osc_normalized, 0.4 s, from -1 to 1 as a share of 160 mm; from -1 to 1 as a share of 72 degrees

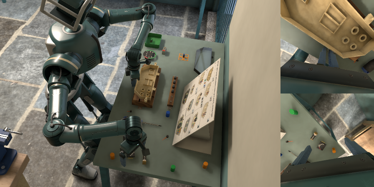R 438 -453 144, 0 1 -100, -49 -87 -1, 110. L 324 45 58, 0 -1 -100, 40 -92 1, 10. Base. Camera 579 -1102 1256, -12 66 -74, 98 21 3

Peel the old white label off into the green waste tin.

[0.000, 0.000, 0.000, 0.000, 0.000, 0.000, -1.00, 0.001, 0.000, -0.003, 0.000, 0.000, 0.000, 0.98, 0.000, 0.000, 0.000]
